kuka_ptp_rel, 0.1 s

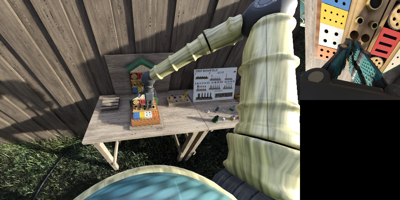R joints 133 31 35 118 -66 -51 -21, 648 -157 131, 1 -1 -100, 99 -15 1, 7. Torso joints 663. Base. Camera 131 -23 669, 72 -20 -67, -27 -96 0

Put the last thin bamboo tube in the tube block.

PTP_REL {A1 -0.24, A2 -0.07, A3 -0.25, A4 -0.05, A5 -0.25, A6 0.34, A7 0.04}
GRIP(0.4)
